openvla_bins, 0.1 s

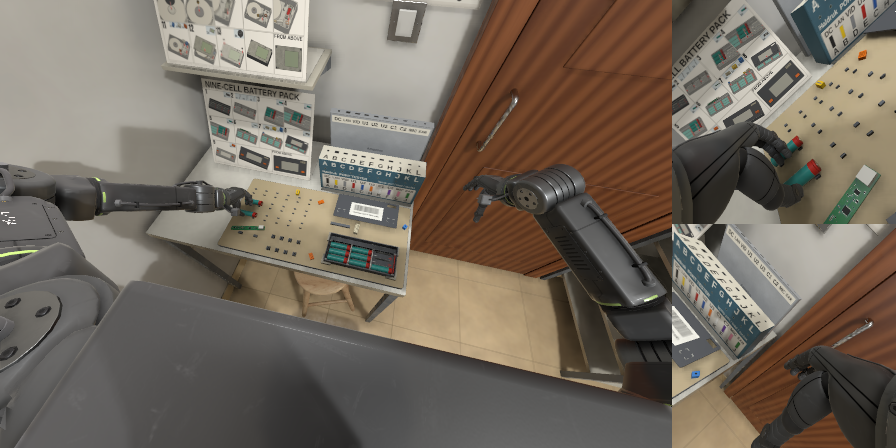R 356 -56 586, 0 50 87, 7 -87 50, 81, tips 13 -10 103, 18 89 104, 3 89 105, -11 90 102, -24 88 86. L -311 -54 768, 0 51 86, -24 84 -49, 33, tips 13 -17 104, 20 -62 105, 5 -62 105, -8 -34 55, -18 -33 50. Base. Head 12 60. Camera 695, 0 -50 -87

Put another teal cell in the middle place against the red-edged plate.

128 128 128 128 128 128 255 128 128 128 128 128 128 128 128 128 128 128 128 128 128 128 128 128 128 128 128 128 104 128 128 128 128 128 128 128 128 128 128 128 128 128 128 128 128 128 128 128 128
